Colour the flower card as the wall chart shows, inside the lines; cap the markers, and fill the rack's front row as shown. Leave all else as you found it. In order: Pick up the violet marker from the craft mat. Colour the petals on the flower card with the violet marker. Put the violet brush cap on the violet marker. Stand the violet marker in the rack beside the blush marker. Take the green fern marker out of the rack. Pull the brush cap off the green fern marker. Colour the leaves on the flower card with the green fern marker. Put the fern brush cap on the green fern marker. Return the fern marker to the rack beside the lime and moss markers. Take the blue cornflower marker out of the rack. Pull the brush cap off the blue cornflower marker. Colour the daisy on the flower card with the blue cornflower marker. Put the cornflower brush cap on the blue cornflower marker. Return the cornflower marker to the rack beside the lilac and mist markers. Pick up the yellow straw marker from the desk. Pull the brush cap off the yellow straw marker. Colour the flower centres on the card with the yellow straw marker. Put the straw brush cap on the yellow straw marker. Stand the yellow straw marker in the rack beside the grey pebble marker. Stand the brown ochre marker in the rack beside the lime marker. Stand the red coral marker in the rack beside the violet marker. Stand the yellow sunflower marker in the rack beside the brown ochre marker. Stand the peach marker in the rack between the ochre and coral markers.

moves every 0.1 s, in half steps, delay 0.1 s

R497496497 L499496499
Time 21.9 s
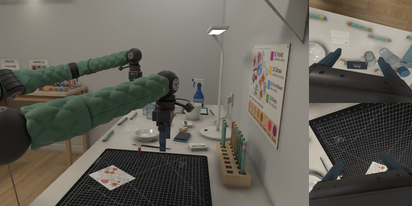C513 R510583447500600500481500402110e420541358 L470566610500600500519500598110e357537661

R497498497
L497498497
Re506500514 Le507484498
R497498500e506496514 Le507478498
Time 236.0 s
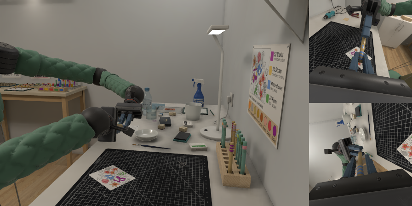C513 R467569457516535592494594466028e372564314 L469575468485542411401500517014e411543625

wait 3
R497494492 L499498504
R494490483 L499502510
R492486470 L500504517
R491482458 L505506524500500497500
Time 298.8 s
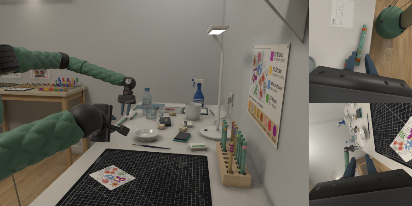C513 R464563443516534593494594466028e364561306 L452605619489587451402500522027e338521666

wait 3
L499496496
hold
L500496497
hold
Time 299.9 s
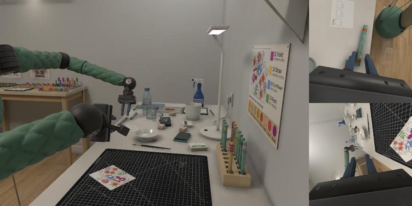C513 R464563443516534593494594466028e364560306 L452606618488587451403500523027e339520665

L499516499
L499520499
L499518499
L497514497
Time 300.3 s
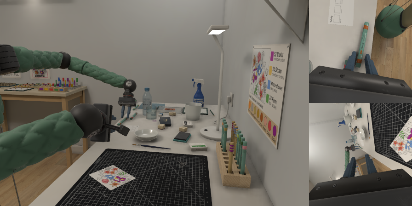C513 R464563443516534593494594466028e364560306 L453610618488587451403500523027e340520665

L497508497
hold
hold
L499496499500500500473
hold
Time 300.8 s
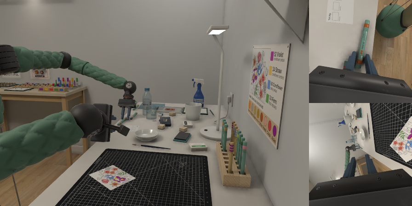C513 R464563443516534593494594466028e364560306 L453612618488587451403500523027e342520665

hold
hold
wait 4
L497490500
L499482499
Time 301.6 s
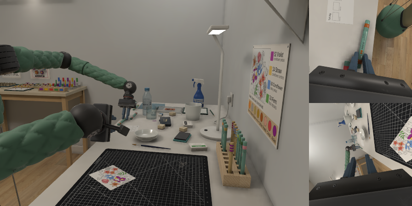C513 R464563443516534593494594466028e364560306 L453612618488587451403500523015e342520665

L503472491
L507464481
L519462463
L532462444
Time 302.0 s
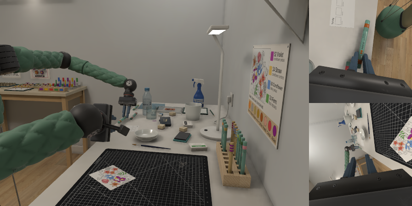C513 R464563443516534593495594466028e364560306 L454607616488587451403500523015e341519665

L544468423
L554472407
L556474401
L559474399500500497500
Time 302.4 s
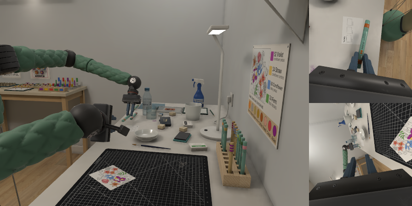C513 R464563443516534593494594466028e364561306 L463601601488587452403499523015e353516663

L558476400500504492500
L559474399500508486500
L560474400500512477500
L563476400501516467500
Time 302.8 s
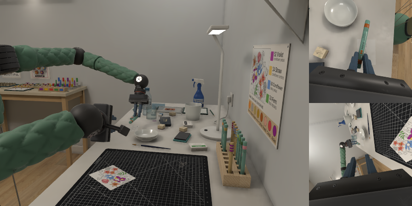C513 R464563443516534593494594466028e364560306 L478596577492587452404506527015e374511655

L565476401502522460500
L565474398505526455500e576484459
L565474401508524455500e570478459
L566472400509524453500
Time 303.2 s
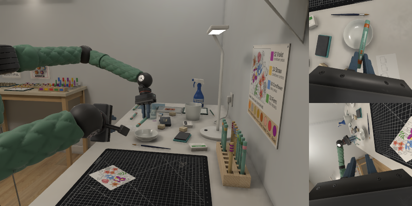C513 R464563443516534593494594466028e364560306 L493591555510588454416532543015e387507648

L565474404512526456500
L565474401515526456500
L563474403518524456500
L565472401518524456500e581474431
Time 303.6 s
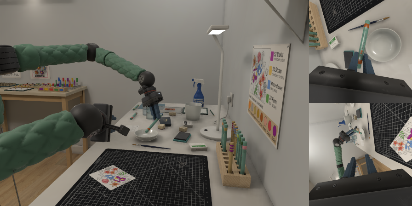C513 R464563443516534593494594466028e364560306 L505587537528586458436549559015e398505641

Re506500506 L565472401519524457500e584474422
L565472404523522459500
L566470403526522459500
L565472401528520457500e582486404
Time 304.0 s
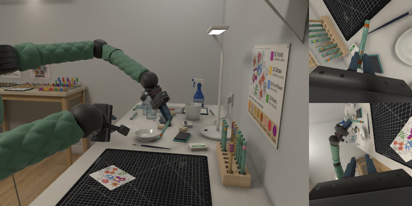C513 R464563443516534593495594466028e364560306 L522582513549580465469554578015e418499622

L563472403529520458500
L565472404532518461500
L565470404533516463500
L563470406533516463500e569498386
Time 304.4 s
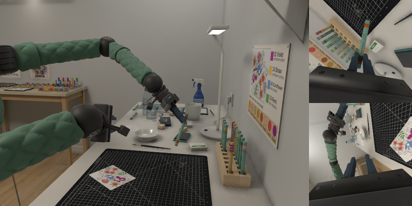C513 R464563443516534593494594466028e365560306 L535577494565571472493543590015e429496608

L562472407535514464500e564494379
L563470406536512465500e560492372
L559474418533510471500e550498379
L557478433529508475500e539502393
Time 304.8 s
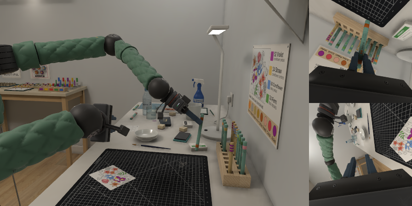C513 R464563443516534593494594466028e364559306 L548572474579559480511518598015e441494585

L550488457520504483500e530512415
L545494474510502490500e523518433
L539500488504500496500e517520447
L537504497e515522456
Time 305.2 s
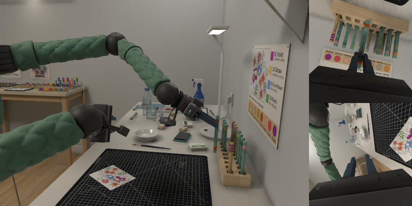C513 R464563442516534593494594467028e364560305 L560570462585551485517501599015e447493568

L532504498e513524460
L527504498e511522466
L520502500e509522470
L511498500e508518474
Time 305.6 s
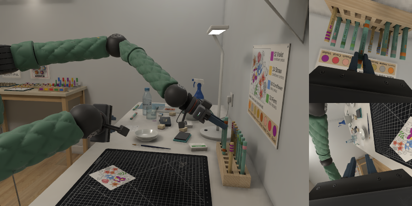C513 R464563442516534593494594466028e364559305 L568571460585550485517500599015e449495563

R497498503 Le507514479
hold
hold
hold
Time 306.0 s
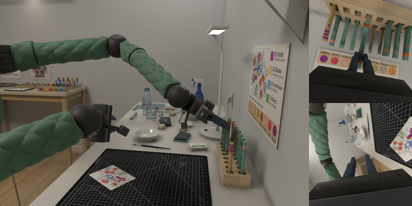C513 R464563442516534593495594466028e364559305 L569571460585550486517500599015e449496562

L500498503
hold
hold
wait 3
L497498506
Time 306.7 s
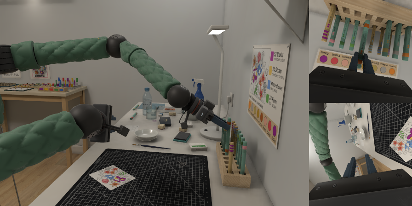C513 R464563442516534593495594466028e364559305 L569572460585550486517500599015e449496562

hold
hold
L497496503
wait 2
L497502500
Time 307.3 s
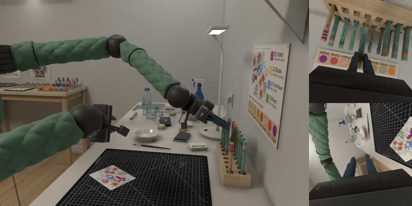C513 R464563442516534593495594466028e364559305 L569572461585550486517500599015e449496562

L497506500
L497512500
L499516501
L499520501e507524479
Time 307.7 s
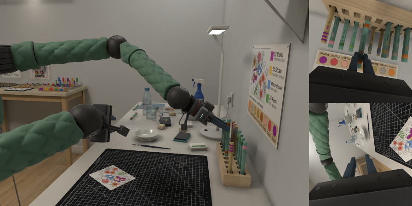C513 R464563442516534593495594466028e364559305 L569574460585550486517500599015e449498562

L497524503e508526477
L497528503e507528479
L497532503
L499524501
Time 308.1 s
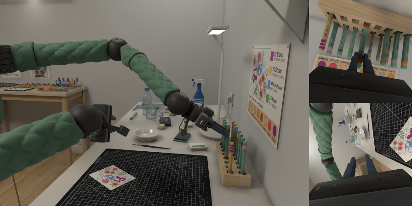C513 R464563442516534593495594466028e364559305 L569579460585550485517500599015e450500561

L499514501
L497504503
hold
hold
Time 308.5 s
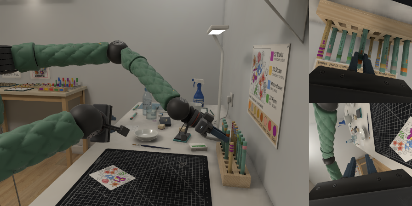C513 R464563442516534593494594466028e364559305 L569584460585550486517500599015e450503560

hold
L500498503500500500510
L499498501500500500509
hold
hold
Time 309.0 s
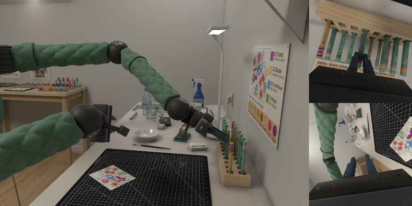C513 R464563442516534593495594466028e364559305 L569584460585550486517500599018e450504560

hold
hold
hold
L494494503
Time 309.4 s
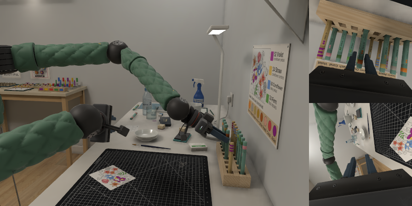C513 R464563442516534593495594466028e364559305 L569584460585550486517500599024e450503560

L487490504
L477480506
L469472509e497486506
L459468516503502506500
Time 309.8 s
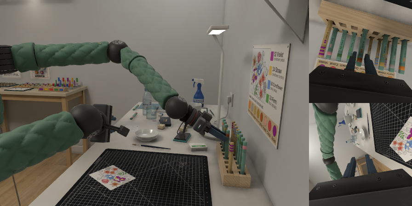C513 R464564442516534593494594467028e364559305 L567582461585550486517500599024e450502562

L450468526509502511503
L446478545515504522500
L444490560520508534500e485456527
L443504579525510543500e484470534
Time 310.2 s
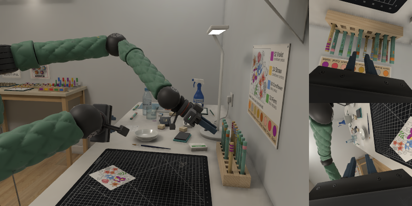C513 R464563442516534593495594467028e364559305 L557576466580558487519496598027e446492570

L439516589529514550500
L438520596528518552500
L437518597525520552500
L432520602522522552500
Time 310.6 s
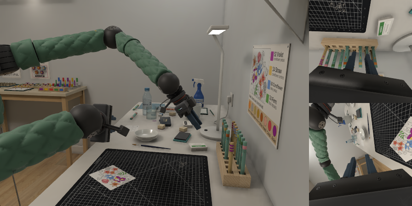C513 R464563442516534593495594466028e364560305 L545579484555583495532485594027e441484580

L431516603516524549500e485518544
L431516606512526545500e482524550
L433516607509526539500e480526553
L433516604506528534500e477526553
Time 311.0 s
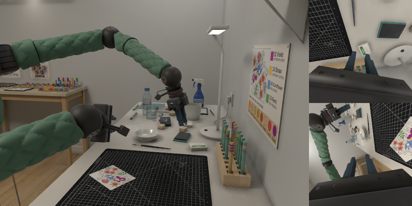C513 R464563443516534593495594466028e364560305 L531583506523597499553488584027e435485593

L435514602503528528500e473524554
L438514604500528523500
L438514604499528516500
L438514602499528510500
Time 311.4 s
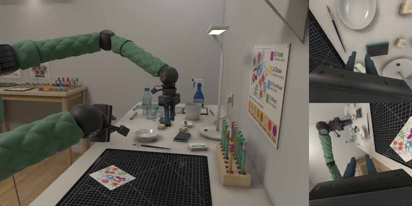C513 R464563443516534593494594466028e364560305 L517586528502600499570499571027e426488609

L440512603499528507500e448550574
L444510601500528503500e442544572
L444514604501528499500e439532566
L445510597503528494500e436520561
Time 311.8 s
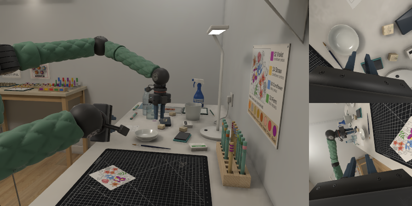C513 R464563443516534593494594466028e364560306 L503590553497600499585503552027e407497632

L447510599506528491500e433520558
L445510603508528491500
L445512603513528493500e423540556
L447510601517528491500
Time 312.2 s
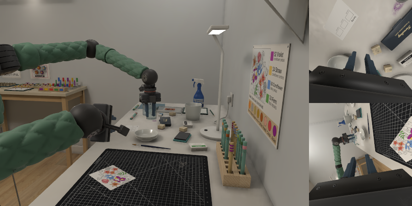C513 R464563443516534593495594466028e364560306 L492593576503600503594496533027e388503647

L445512603520526491500
L445510606524526495500
L445510606527526498500
L444510607531526502500
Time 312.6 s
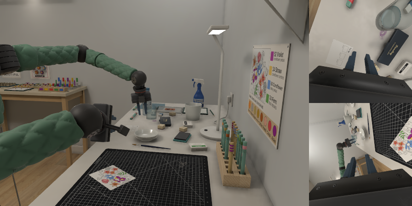C513 R464563443516534593495594466028e364560306 L481596596510598515598488514027e374509655

L444510604534526505500
L447512601536524509500
L449514593533520512500
L460516573528514511500
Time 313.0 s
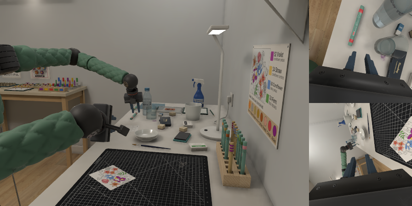C513 R464563443516534593495594466028e364560306 L470599619511593536599491492027e358514661

L471518550521510510500
L483516526511506505500
L493512510504502501500
L497506503
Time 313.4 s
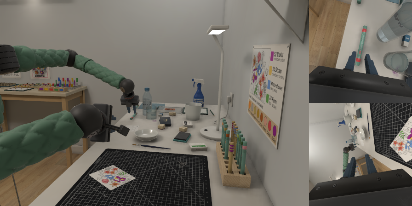C513 R464563443516534593494594466028e364560306 L464604631508587549599500483027e354516662

hold
hold
L497496497
hold
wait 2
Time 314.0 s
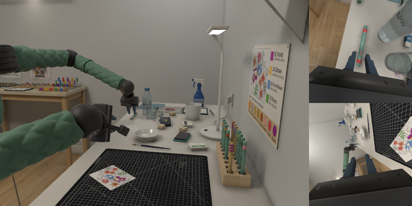C513 R464563443516534593494594466028e364560306 L463605631508587549599500483027e354516662

hold
hold
L499496496
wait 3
L499500499
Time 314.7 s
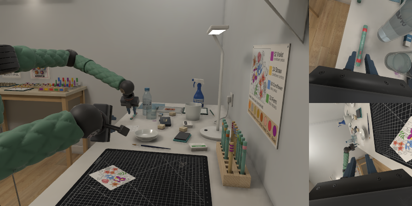C513 R464563443516534593494594466028e364560306 L464605631508587549599500483027e354516662

L499504499
L499510499
L499516499
L499518499
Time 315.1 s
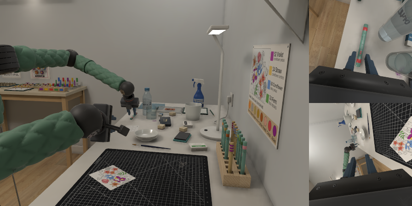C513 R464563443516534593494594466028e364560306 L464607631508587549599500483027e355516662

L499516499
L497512497
L497508497
hold
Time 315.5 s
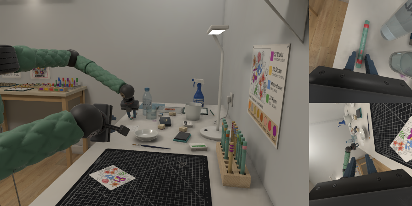C513 R464563443516534593494594466028e364560306 L463612630508587549599500483027e356516662

hold
L499496499500500500473
L499496499
hold
hold
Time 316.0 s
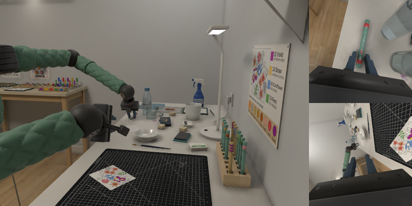C513 R464563443516534593494594466028e364560306 L464612630508587549599500483016e357516662

hold
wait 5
L499488499
L497480497
L498468490500498497500
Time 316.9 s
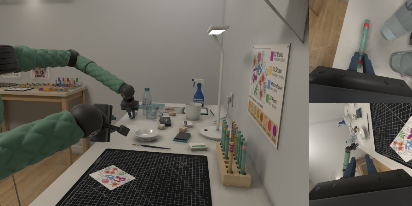C513 R464563443516534593494594466028e364560306 L464610630508587549599500483015e356516662

L498458479498496493500
L501452456496492487500
L504450429491488480500
L511454408488484475500
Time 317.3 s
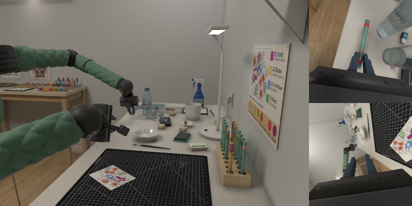C513 R464563443516534593495594466028e364560306 L464602623513587547599492488015e355516662

L518458392487480471500
L523462384485478469500
Re507506507 L526464386482480469500e566480478
L532464386480480469500
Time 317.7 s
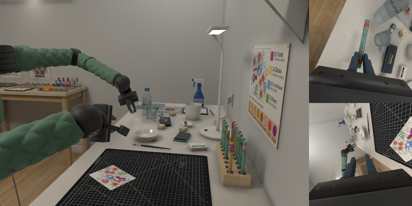C513 R464564443516534593494594466028e364560306 L470594597527588540594468507015e365513659

L535464389480480472500
L538466383480480472500
L539468385480482472500e584478459
L540470383478482474500e588482452
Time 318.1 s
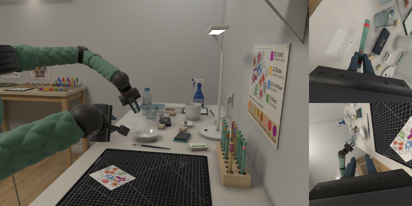C513 R464563443516534593494594466028e364560306 L477588576539586533585453524015e376510654

L542470388477482475500e587486448
L545472387476482476500e585488446
L548472387476482476500e585488443
L549474389476484476500e582494441
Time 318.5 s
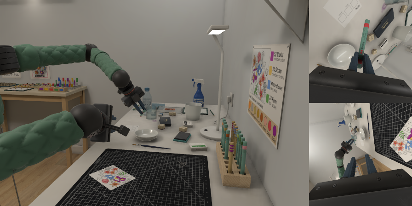C513 R464563443516534593494594466028e365560306 L487582551550583525571444544015e393506644

L550474390474484478500e580498438
L552476389473484479500e579502432
L553478390473486479500e575504431
L553478393473486479500e571510429
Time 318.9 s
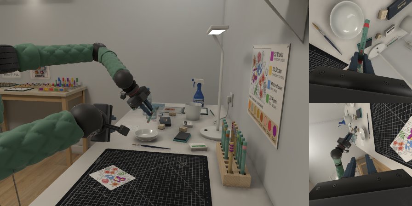C513 R464563443516534593494594466028e364560306 L499578527560578516555445563015e410505631

L556476393471486481500e569512425
L558478394473486482500e569514420
L559482393473488482500
L559482393471490484500
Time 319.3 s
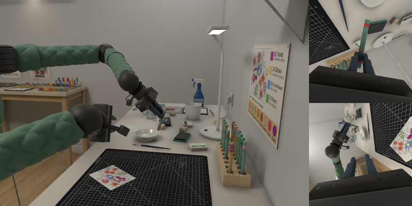C513 R464563443516534593494594466028e364560306 L511574504569572507540453578015e424507616

L562484396471490484500e558532414
L562484398470490485500e552528417
Re507510507 L563484397470490485500e549530411
Re507508507 L565484401471490486500e547536411
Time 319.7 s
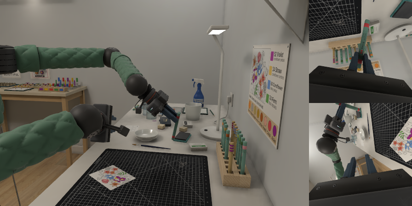C513 R464564443516534593494594466028e364560306 L525571481577564498529468590015e435512600

L568486398471492486500e544538406
L570488401470492488500e539540405
L571490407472494489500e534542407
L569494420476496491500e530542409
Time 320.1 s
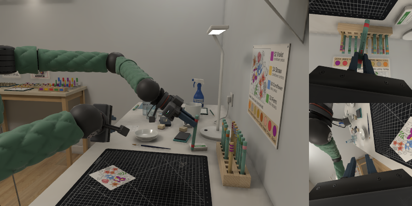C513 R464564442516534593494594466028e364560306 L543569457583555490520489597015e446520577

L568496430479496490500e524536415
L559500451484496493500
L550500471490498496500
L544504489
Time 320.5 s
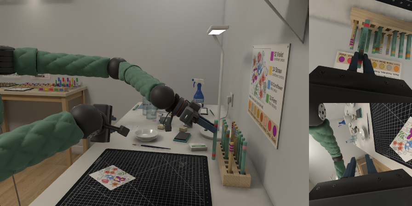C513 R464564442516534593494594467028e364560305 L555569445585550486517499599015e449524566

L540506496
L535504498
L531502497e506508462
L521500498e505502469
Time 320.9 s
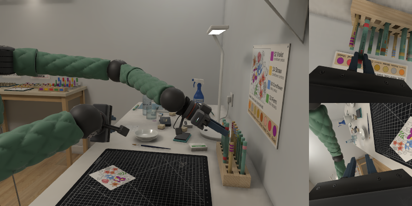C513 R464563442516534593495594466028e364560305 L564571443585550485517500599015e450527558

L513498501
L506498503
hold
hold
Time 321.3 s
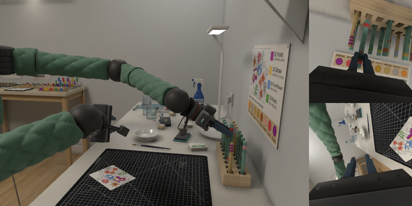C513 R464563442516534593495594466028e364560305 L566571442585550485517500599015e451526557

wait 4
L496498504
L497498506
hold
hold
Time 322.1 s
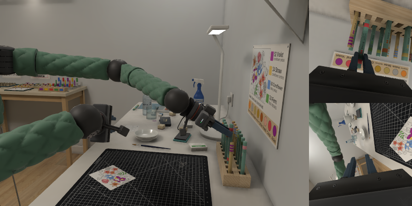C513 R464563442516534593495594466028e364560305 L566572443585550485517500599015e451526557

hold
L499500501
L499506501
L499512501
L497516503
